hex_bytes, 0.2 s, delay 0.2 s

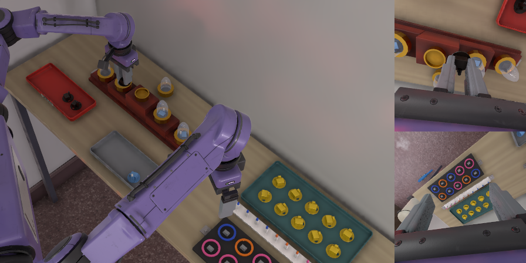R 81 908 533, 0 100 0, -34 0 94, 94. L -176 1175 1092, 1 100 1, -76 0 65, 20. Base. Camera 1323, 4 80 60, 100 -5 0

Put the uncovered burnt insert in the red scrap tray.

8008008008008008000008DBA3288E8007F577DDE6800800800
